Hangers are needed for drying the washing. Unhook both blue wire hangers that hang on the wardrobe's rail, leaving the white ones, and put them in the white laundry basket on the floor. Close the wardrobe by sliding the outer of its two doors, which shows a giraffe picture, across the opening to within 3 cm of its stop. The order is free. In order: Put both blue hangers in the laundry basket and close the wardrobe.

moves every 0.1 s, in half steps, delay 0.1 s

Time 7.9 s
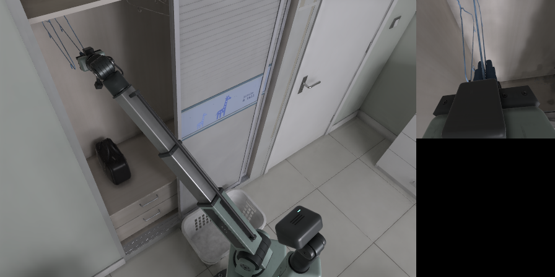C550 R388697512445534576581500558006e435696459

hold
R500500500
hold
R507510493
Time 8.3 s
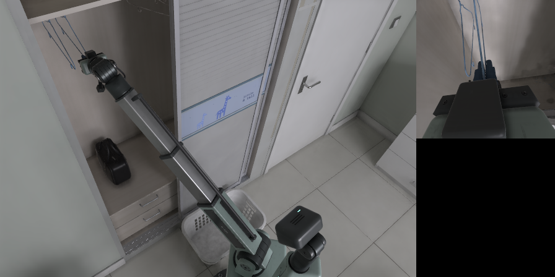C550 R389698511445534576581500558006e435696458

R519530482498500498500
R537554471493498495500
R552576464491496494500
R563590464489494494500
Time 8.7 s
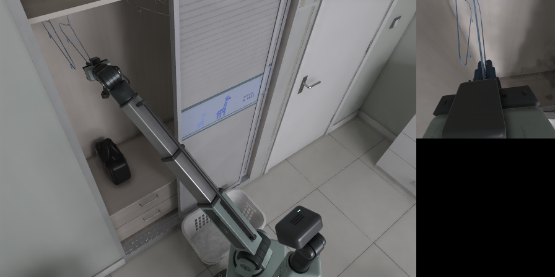C550 R396708506445539574581500559006e442703454

R566596470489492494500
R565594476488488492500
R565592480488488492500
R568594483488486492500
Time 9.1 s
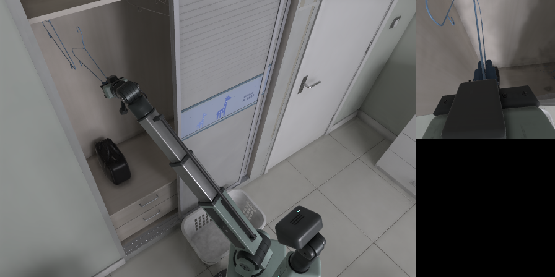C550 R409727500443548567576501565006e457718453

R569596487491484494500
R569598489491484494500
R568594492491484494500
R568594492491482494500
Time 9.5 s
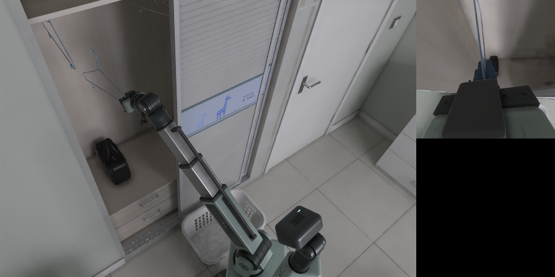C550 R424747498438555556568503573006e474734455

R568594492491480494500
R568594492489480494500
R567594490489480494500
R567596488491478494500
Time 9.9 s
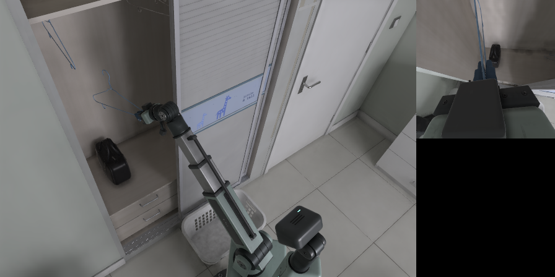C550 R440770495433562540555506583006e489749459

R567594486491478494500
R567596486491478494500
R566596484489478496500
R566596484489476496500
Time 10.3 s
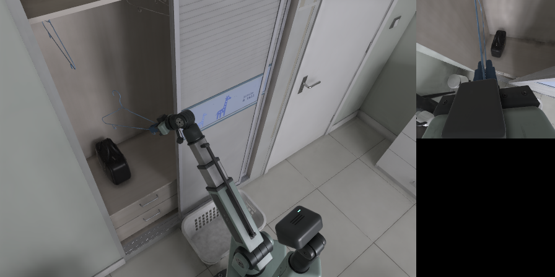C550 R454790492429567524541511590006e504766463

R566596484491478494500
R565596486491478494500
R565596486489480494500
R565598486489480494500
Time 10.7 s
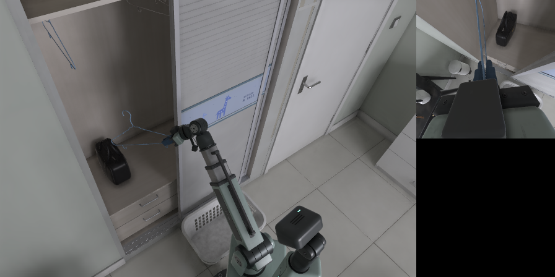C550 R465807490429570510529515595006e516782467

R565600486489480494500
R563600490491482494500
R562598495490484492500
R560598497490486492500
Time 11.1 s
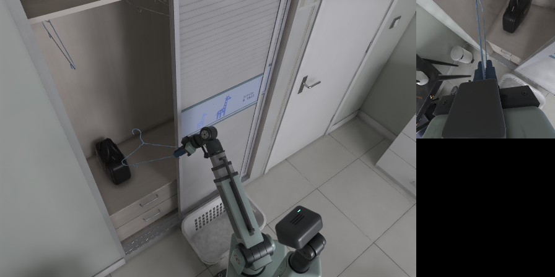C550 R478828488432573496517521596006e527798471

R561602499488486492500
R559602499488488490500
R560604503490488490500
R558600506490490490500
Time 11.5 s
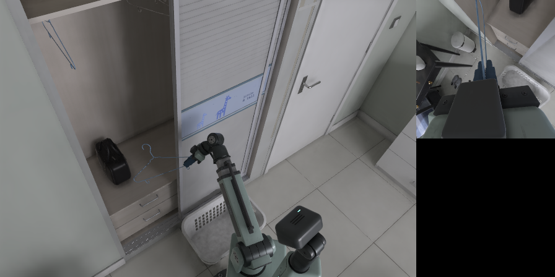C550 R491849488438576483509529595006e535815476

R558602508490492490500
R557604510490494488500
R557604510490494488500
R557602512490494488500
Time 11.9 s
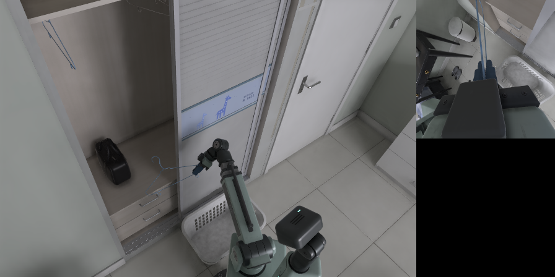C550 R502871489445579474506536593006e541831481

R557602512490494488500
R555602512489496486500
R555602512489496486500
R555602514489498486500
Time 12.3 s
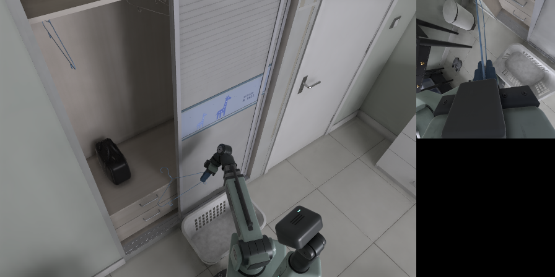C550 R514893492453581465507543590006e547848487

R555600512489498486500
R557602512489498486500
R557600512489498486500
R555598510489498486500
